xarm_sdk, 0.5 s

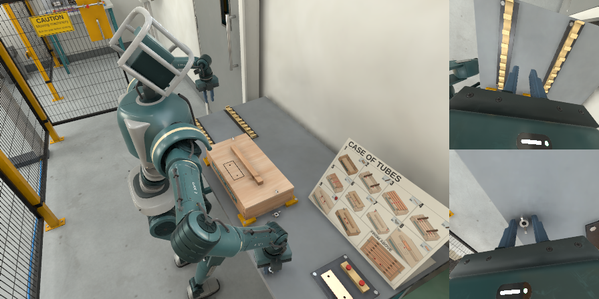R 203 -504 14, -1 0 -100, 97 -25 -1, 32. L 354 353 189, 1 1 -100, 100 0 1, 23. Base. Camera -55 -860 941, 27 70 -66, 90 -42 -8
right.set_servo_cartesian([203.1, -504.3, 14.4, -179.3, 0.0, 75.8])
right.set_gripper_position(245)
left.set_servo_cartesian([353.9, 352.7, 188.6, 179.6, -0.8, 89.9])
left.set_gripper_position(179)
base.move(0.0, 0.0, 0.0)

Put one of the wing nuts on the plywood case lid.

right.set_servo_cartesian([203.2, -504.2, 14.7, -179.4, 0.0, 75.8])
right.set_gripper_position(67)
left.set_servo_cartesian([354.1, 352.7, 188.8, 179.6, -0.8, 89.9])
base.move(0.1, 0.1, 0.0)
